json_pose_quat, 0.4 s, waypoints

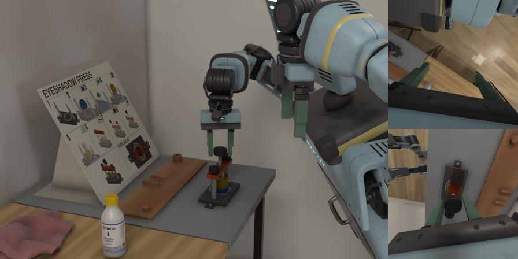R 384 -228 137, 0 0 -100, 100 1 0, 44. L 284 232 370, 0 0 -100, 0 100 0, 110. Base. Camera 519 1249 693, -4 -95 -31, -100 4 -1
{"right": {"position": [0.384, -0.228, 0.137], "rotation": [0.000, -0.702, -0.712, 0.001], "gripper": 0.044}, "left": {"position": [0.284, 0.232, 0.370], "rotation": [0.000, -0.001, 1.000, 0.000], "gripper": 0.110}, "base": [0.000, 0.000, 0.000]}

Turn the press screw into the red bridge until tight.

{"right": {"rotation": [0.000, -0.675, -0.738, 0.001], "gripper": 0.048}, "left": {"position": [0.284, 0.231, 0.370]}}
